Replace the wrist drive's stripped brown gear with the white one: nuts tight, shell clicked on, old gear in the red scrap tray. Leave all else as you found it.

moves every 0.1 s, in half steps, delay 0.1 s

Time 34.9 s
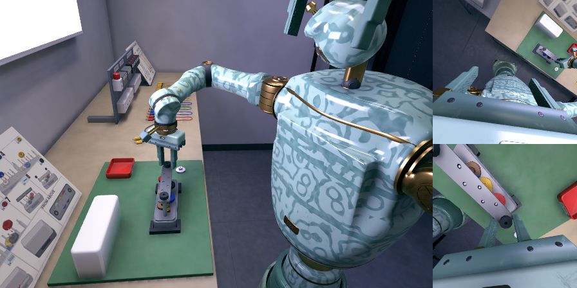C529 R466631445500600500407500537035e494569511 L536515350484598493455499589110e593498316

hold
hold
hold
hold
R504498499500454500490
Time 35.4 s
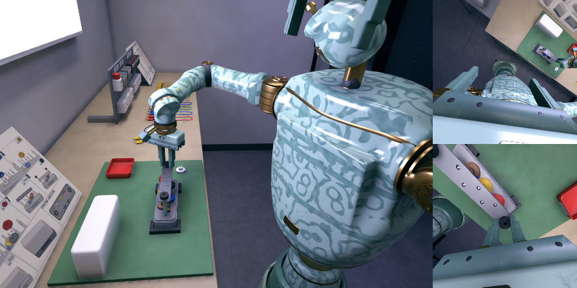C529 R465631445500600500407500538023e494569510 L536515351484598493455499589110e593498316

R504498499500410500500
R504498499500396500500
R504498499502394499500e498490499
R502498499502394499500
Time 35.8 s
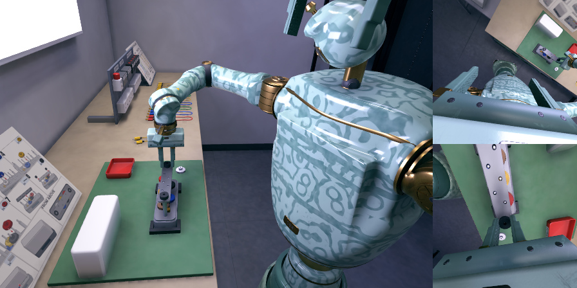C529 R465631445500600500403500475023e494569511 L536515351484598493455499589110e593498316

R502498499502394499500
R502498499501394502500
R502498499501394502500
R502498499502394501500
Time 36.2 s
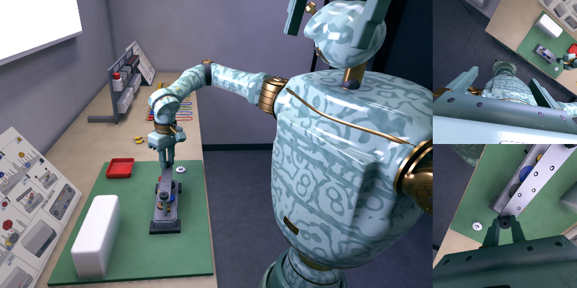C529 R465631445501600500451500413023e494567510 L536515351484598493455499589110e593498316

R502498499502396501500
R502498499500394500500e500488500
R502498499500394500500
R501498498501394502500
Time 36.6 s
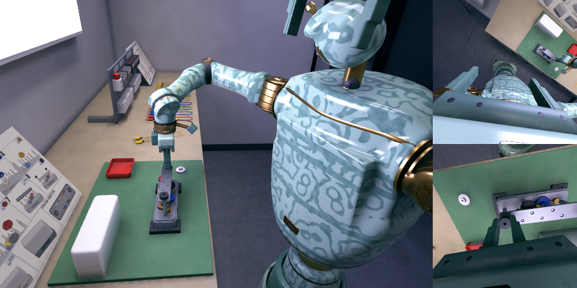C529 R465631445501600500529499404023e494566510 L536515351484598493455499589110e593498316

R501498498502396501500
R501498498502396501500
R503498497502396501500
R503498497502394501500
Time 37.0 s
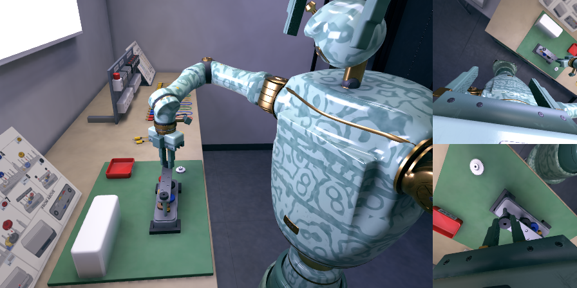C529 R465631445500600500589499455023e494565510 L536515351484598493455499589110e593498316

R503498497502396499500
R503498497502396499500e498490499
R503498497500394500500
R503498497500396500500
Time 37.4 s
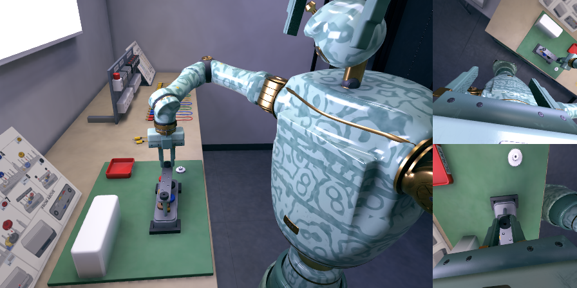C529 R465631445500600500594500533023e494564510 L536515351484598493455499589110e593497316

R503498497502396499500
R503498497502396499500
R503498497502394499500
R503498497502396499500e498488499
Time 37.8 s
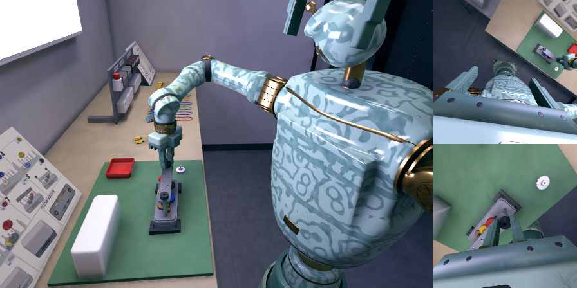C529 R465631445500600500542500591023e494564510 L536515351484598493455499589110e593497316

R503498497502402499512
R503498497500440500500
R502498499500480500500
hold
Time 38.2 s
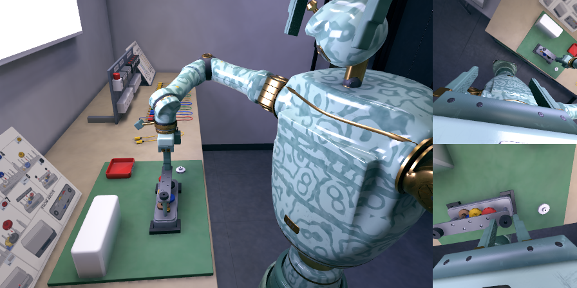C529 R466631444500600499486501599035e494562510 L536515350484598493455499589110e593497316

R500500500500508500500
R500500500500544500500
R502500499500582500500
R500500500500600500500
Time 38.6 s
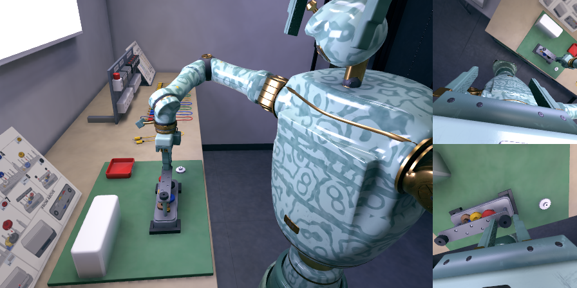C529 R465631445500600500509500600035e494562510 L536515351484598493455499589110e593497316

R500498500498602501500
R502498501498602501500
R502500501498600501500e501500502
R500500500498602501500
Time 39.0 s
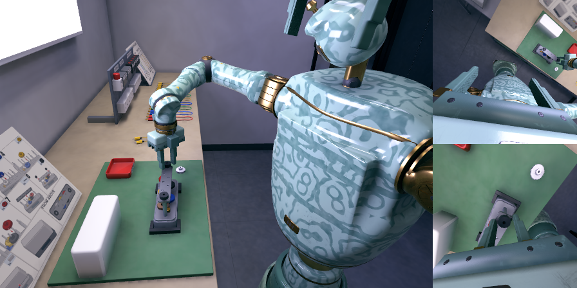C529 R466631445500600500577500564035e494564510 L536515351484598493455499589110e593497316

R500498500500602500500
R500498500499602498500
R502500499498602501500
R502500499498602501500
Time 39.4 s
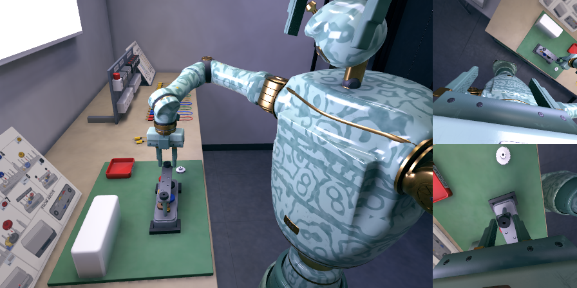C529 R465631445501600500600499491035e494565510 L536515351484598493455499589110e593497316

R500500500498600501500
R500500500500600500500e498498499
R500498500500602500500
R500498500498602501500
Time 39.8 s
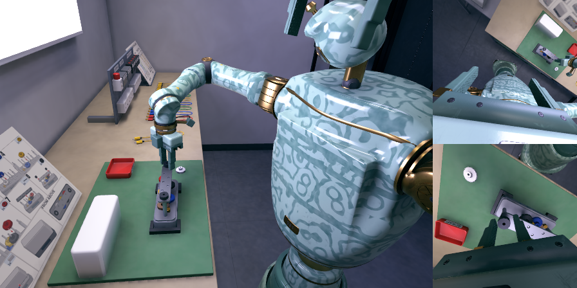C529 R465631444500600500565500424035e494565510 L536515351484598493455499589110e593498316

R502500501498602501500
R502500501500600500500
R500500500500602500500
R499498498500602500500
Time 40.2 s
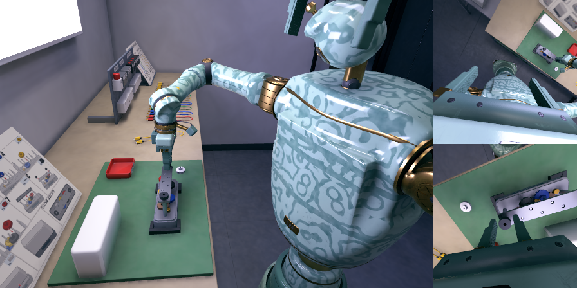C529 R465631445500600500492500400035e494567510 L536515351484598493455499589110e593498316

R502498499498602501500e499500498
R502500501498602501500
R501500502498602499500
R500500500499602498500
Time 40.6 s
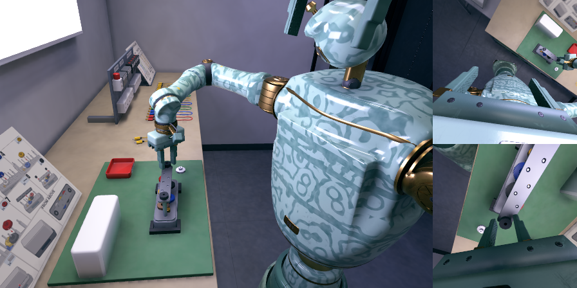C529 R466631445500600500424500436035e494567511 L536515351484598493455499589110e593498316

R500500500500594500500
R500498500500558500500
R502498499500520500500
hold
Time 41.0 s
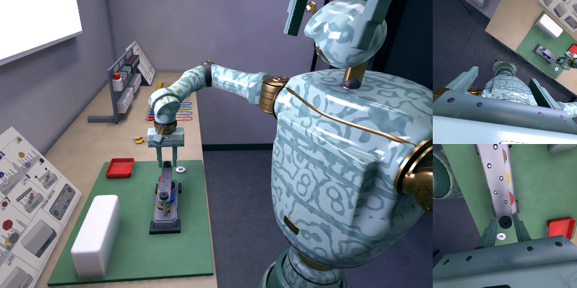C529 R465631445500600500401500486035e494569511 L536515351484598493455499589110e593498316

R500500500500500500481
hold
hold
hold
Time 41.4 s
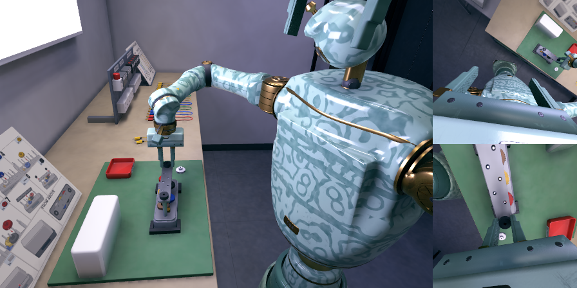C529 R465631445500600500401500486024e494568510 L536515350484598493455499589110e593498316

R504500501500492500500
R504500501500456500500e500492500
R502500501500418500500
R502500501500402500490
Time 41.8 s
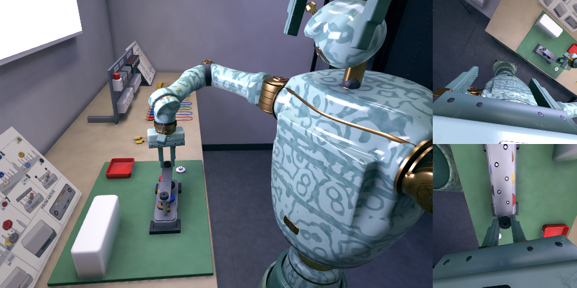C529 R465631445500600500407500464024e494568510 L536515350484598493455499589110e593498316

R502500499500400500500
R502500499502400501500
R502500499501398502500
R502500499500398500500
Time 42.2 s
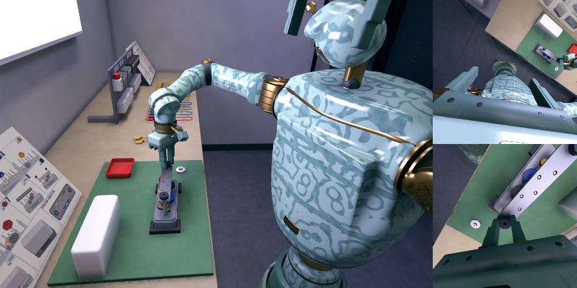C529 R465631445500600500458500409024e494567510 L536515351484598493455499589110e593498316

R502500499502400499500e497490497
R502500499502400499500
R502500499502400499500
R501500498502400499500
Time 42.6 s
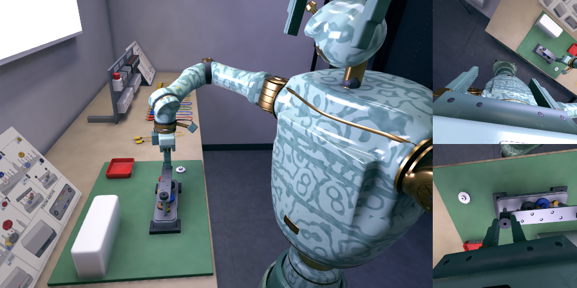C529 R465631445501600500533499406024e494566510 L536515351484598493455499589110e593497316

R501500498501400502500
R501500498501400502500
R501500498500398500500
R503500497500398500500e497490497
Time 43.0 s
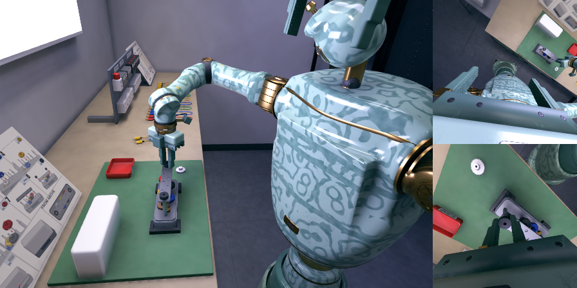C529 R465631445500600500590500455024e494565510 L536515351484598493455499589110e593498316

R503498497500398500500
R503498497500400500500
R503500497500400500500
R503500497502400499500
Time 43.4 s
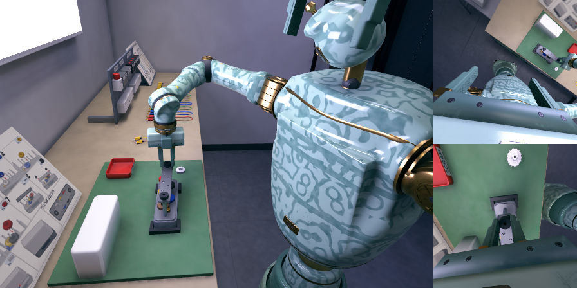C529 R465631445500600500595500531024e494564510 L536515351484598493455499589110e593498316

R503500497502398499500
R505500496500400500500
R505498496500406500500
R505496496501442498500e498490499
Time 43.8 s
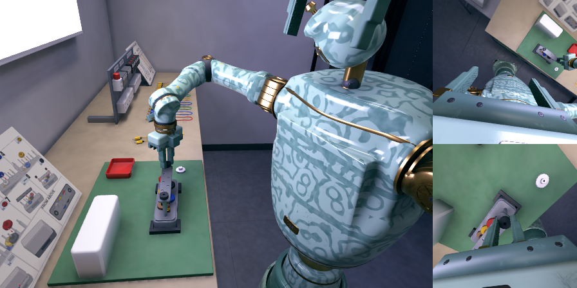C529 R465631445499600500547501588024e494564510 L536515351484598493455499589110e593498316

R506494498
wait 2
R503498497
hold
R504496499
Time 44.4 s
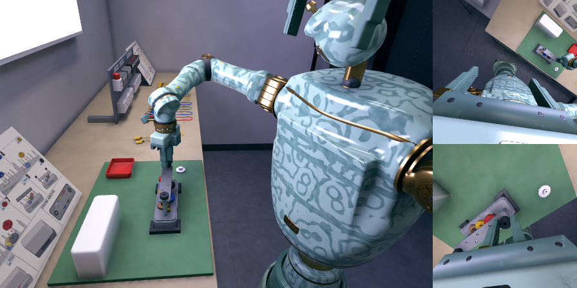C529 R465630445500600500532500595024e494562510 L536515351484598493455499589110e593497316

R504488499498500501500
R502480501498506501500
R491478521499536498500
R474482542500568500500
